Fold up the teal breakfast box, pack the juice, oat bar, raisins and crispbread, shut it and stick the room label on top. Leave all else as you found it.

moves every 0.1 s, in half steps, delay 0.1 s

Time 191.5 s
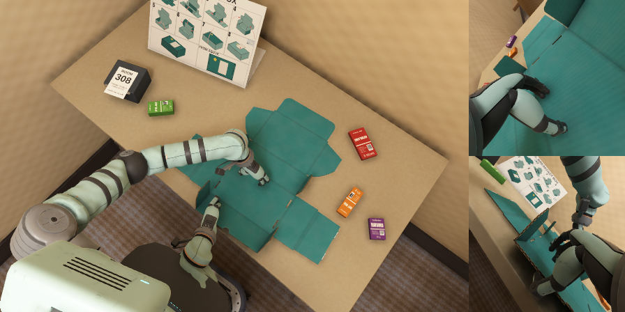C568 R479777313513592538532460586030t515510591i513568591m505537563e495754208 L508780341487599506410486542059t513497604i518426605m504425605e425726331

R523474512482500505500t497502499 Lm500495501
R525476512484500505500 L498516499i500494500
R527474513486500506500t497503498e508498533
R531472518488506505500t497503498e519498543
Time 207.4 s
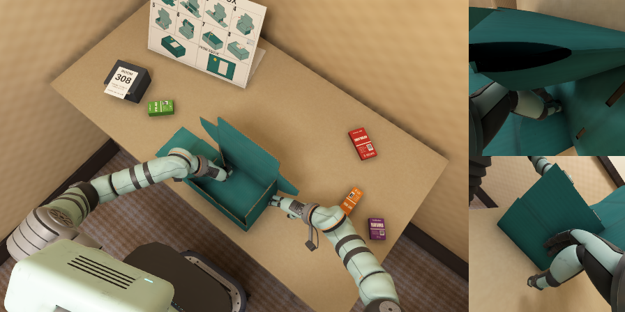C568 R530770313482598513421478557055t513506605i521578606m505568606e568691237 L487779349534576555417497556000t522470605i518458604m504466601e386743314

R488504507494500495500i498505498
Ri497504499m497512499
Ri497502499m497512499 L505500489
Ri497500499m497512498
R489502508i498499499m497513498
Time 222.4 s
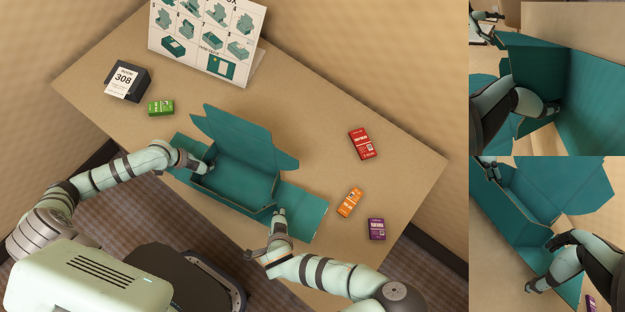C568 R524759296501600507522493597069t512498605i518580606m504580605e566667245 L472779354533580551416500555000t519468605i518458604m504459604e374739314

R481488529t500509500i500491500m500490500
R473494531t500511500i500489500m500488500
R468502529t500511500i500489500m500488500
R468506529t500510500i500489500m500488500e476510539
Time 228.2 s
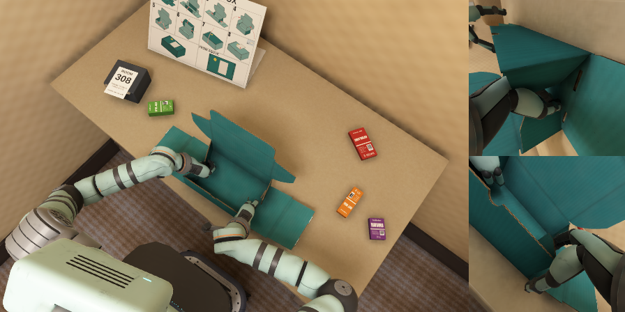C568 R502772307503600505553494585069t513499605i518580606m504580605e552716248 L472779354526574562417484553000t522468605i519459604m504463601e376742312

R557466461511478496500m500495500e563460431
R567462459515464496500t500505500i500497500m500495500e582422425 L501506498i496513493
R568466467519452498500t500502500i500499500m500499500e577406417
R565468472519446498500t500510500i500494500m500497500e561402412
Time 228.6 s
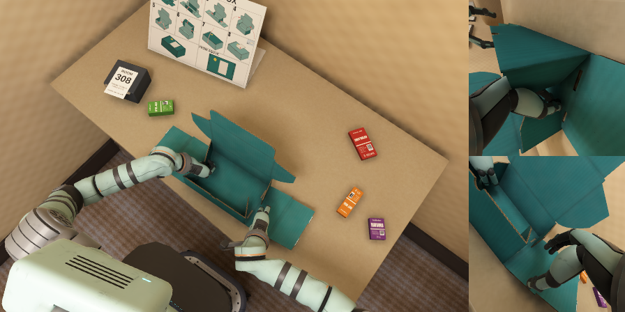C568 R514765300503599515534485593058t513504605i518575606m504575605e563711232 L472779354526574562417484553000t522468605i519459604m504463601e376742312

R563470476520446496500t500501500i500501500m500499500e544406410 Lt501476489i498511495m501510492
R565474476521446497500t500508500i500496500m500496500
R568480476521444502500t500497500i500501500m500499500
R571490475521444506500m500501500 Li495513492
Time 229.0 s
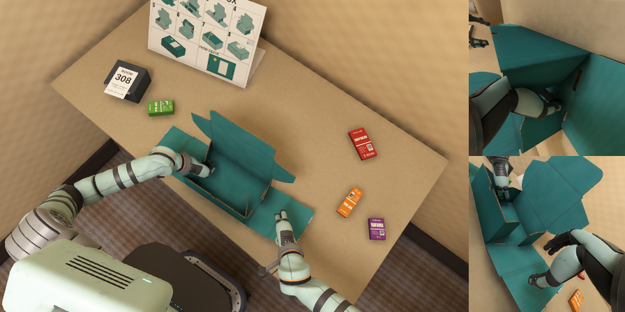C568 R528759296496595531494469595050t513510605i518572606m503572605e573691212 L472779354526574562417484553000t523468605i522459605m504463601e376742312

R574502476521446508500m500501500
R579512472518446509500m500501500 L499504497505498498500
R581514471518446509500 L499504497509498495500i498510495
R580516475520448510500 L499502497510498494500
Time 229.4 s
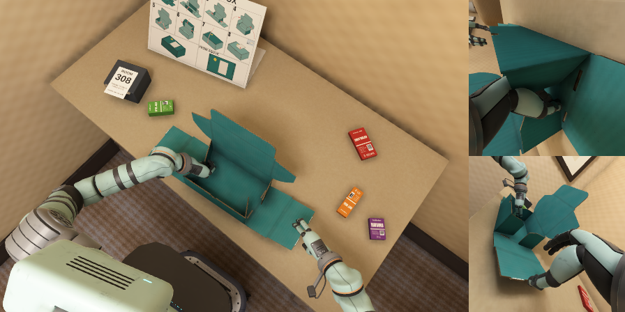C568 R544760290477589538458455579054t513506605i518573606m503573605e571695194 L472779354526573563417484553000t522468605i517459604m504463601e376742312

R571524482521448512500 L498502499508498493500i500508497m501511492
R550538494518452513500 L496504498508498493500
R530550503513460513500 L496504498510498494500
R511534505506476510500 L496504498t500479490i502510495m501512490e500512478
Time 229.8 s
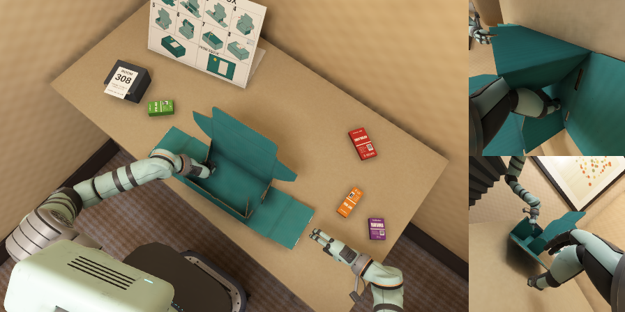C568 R557767287454580538438441551054t513506605i518573606m503573605e568707201 L472778354528570565416484553000t522466604i515458604m504462602e375742310

R500510504
hold
Li498512494
hold
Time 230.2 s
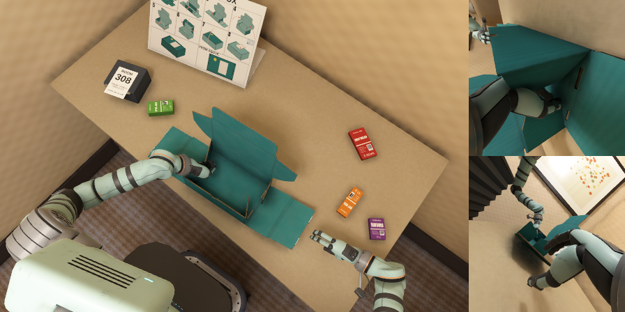C568 R558770287449578536437438546054t513506605i518573606m503573605e566712210 L472778354528570566416484552000t524467604i519458604m504463601e376743309

hold
Lt499479490i501509496
hold
hold
R493504505499500497500t500504500i500496500m500495500
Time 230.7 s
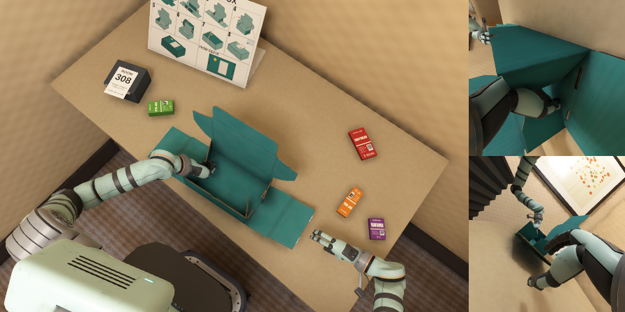C568 R558770287449578536437438546054t513506605i518573606m503573605e566712210 L472778354528570566416484552000t523466604i515458604m504462601e376743309

R490510511497498496500t500510500i500491500m500489500 Lt498479491
R491514509497498496500t500511500i500489500m500488500
R490516506498500495500t500503500i500499500m500499500
R490518506498500495500t501511498i500493499m500497499
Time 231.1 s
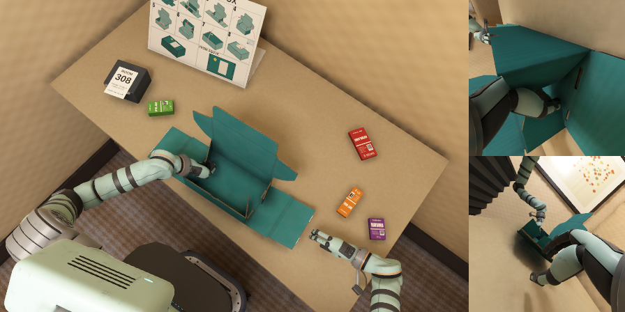C568 R557773289451580534435440546036t513515605i518564606m504563605e566713212 L472778354528570566416484552000t523466604i515458604m504462601e376743309

R491518505497500496500t500502500i500496500m500498500
R490514506497500496500t500506499i500493499m500496499
R488510507497500496500t501514497i499489498m500493499
R488506507497500496500t500499500i500501500m500499500
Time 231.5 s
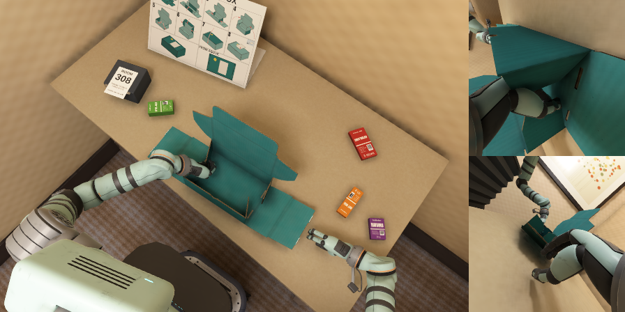C568 R555777290453582533433443547027t513520604i518559605m504561605e564715214 L472778353528570566416484552000t523466604i515458604m504462601e376743309

R486502506497500496500m500501501
R485500508 Lt497479491
R482496509
R484488510
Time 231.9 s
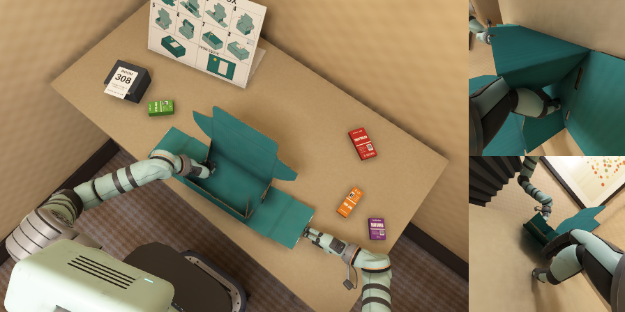C568 R552779292455583532432445548029t513519604i518560605m503560605e564715215 L472778353528570566416484552000t523466604i515458604m504462601e376743309

R488480507502500501500
R488474507504500504500
R486470506504500506500
R485466508504500506500
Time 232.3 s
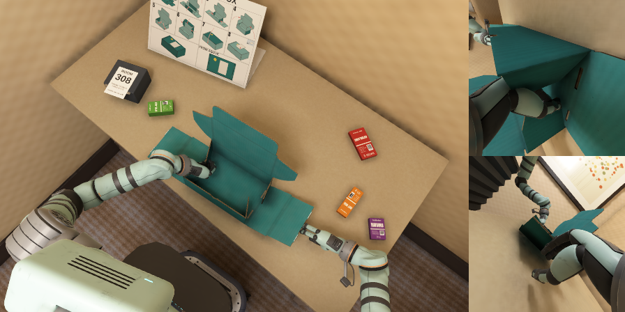C568 R550774294453582533433442547030t513518604i518561605m503560605e565715214 L472778353528570566416484552000t522466604i515458604m504462601e376743309

R484464510505500507500
R479458512507500508500
R472454515506500510500
R467452522
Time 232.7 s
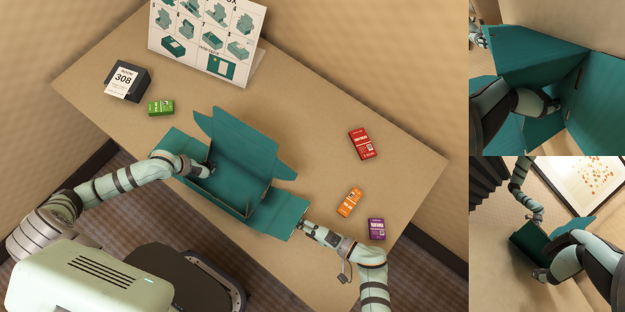C568 R546766297449578537437437545030t513518604i518561605m503560605e566713212 L472778353528570566416484552000t522466604i515458604m504462601e376743309

R462452523 Lt496479490i501510495m501512491
R458456526
R457460528
R454464529
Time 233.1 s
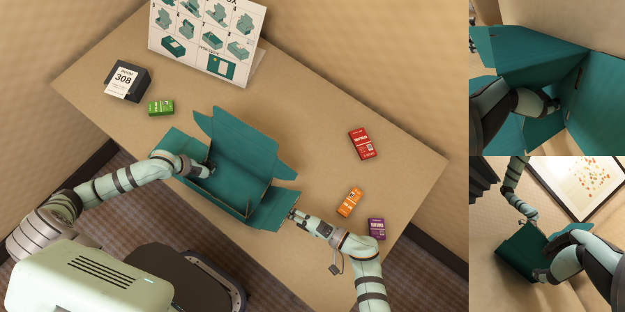C568 R538757302447577537438436544030t513518604i518561605m504560605e567711212 L472778353528570566416484552000t522466604i515458604m504462601e376743309

R452468530
R451474531
R452480530
R458486526m500501500 Lt496480491i502511495
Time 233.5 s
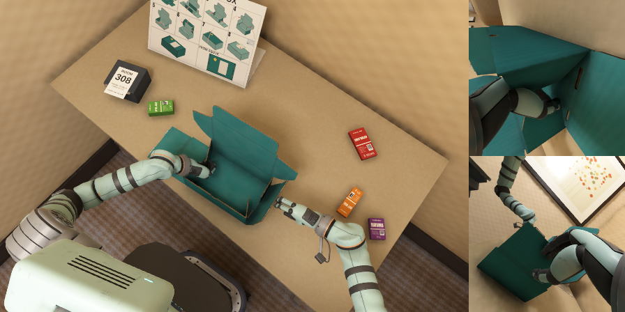C568 R527751309447576537438436544030t513518604i518561605m504560605e567710216 L472778354528570566416484552000t522466604i515458604m504462601e376743309

R467490522
R475494514
R479496510 Lt494477490i496507496m501510492
hold
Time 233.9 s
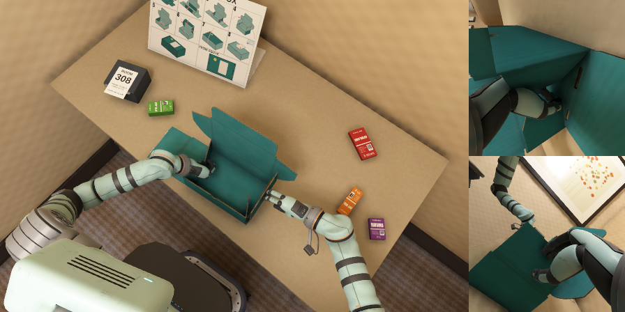C568 R521750313447576537438435544030t513518604i518561605m503560605e566710220 L472778354528570566416484552000t524469604i522460604m504464600e376743309

hold
hold
Lt495478491i498509496
R497498501t500497500i500503500m500504500 Lt496476489i498511495m501512490
R494498504t500491500i500509500m500511500 Lt496475488i498513494m501513490
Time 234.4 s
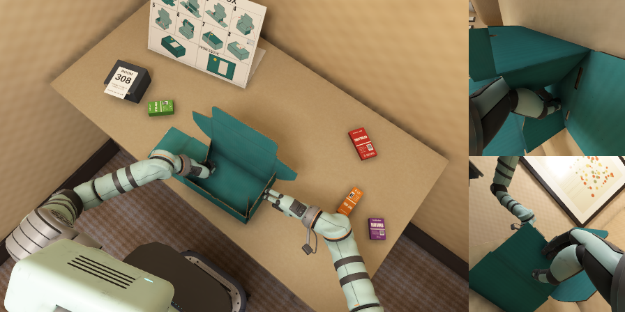C568 R520750314447576537438435544030t513518604i518561605m503561605e566711221 L472778354528570566416484552000t522467604i518458604m504462601e376743309

R489498508t500488500i500512500m500516499
R484500510m500516499 Lt496474487m501513489
R479502510m500512499
R479506512
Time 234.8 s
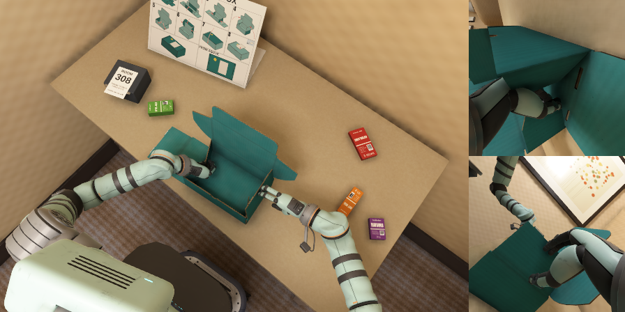C568 R518750315447576537438435544052t513508604i518572605m503574605e565711222 L472778354528570566416484552000t522467604i517458604m504462601e376743309

R479510512m500503500
R479512512m500501500
R481516511m500499501
R484520510m500497501
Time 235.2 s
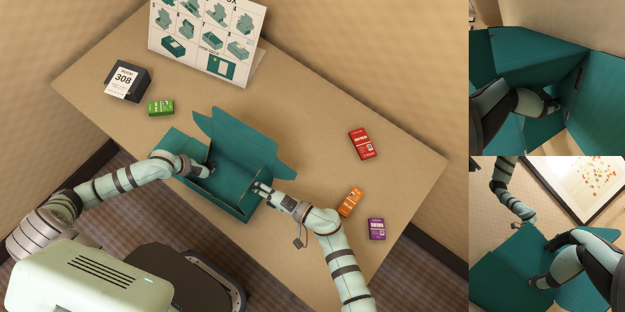C568 R514752318447576537438435544058t513506604i518573605m503580604e564713225 L472778354528570566416484552000t522466604i516458604m504462601e376743309

R485520508m500495501
R488520507m500495501 Lt495475488i500514493m501514489
R489518504m500495501
R491516505i500499500m500495500
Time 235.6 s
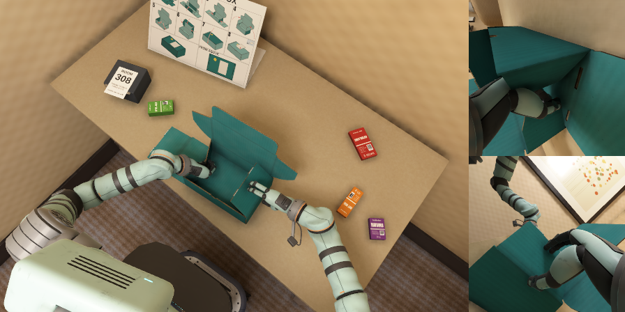C568 R512757320447576537438435544057t513506604i518574605m503577605e561717228 L472778354528570566416484552000t522466604i516458604m504462601e376743309

R491516505m500495500
R494514504m500495500 L498504499502498496500
R496512504499500497500 L498506499498498499500
R496508504495500491500m500496500 L498506499497500501500
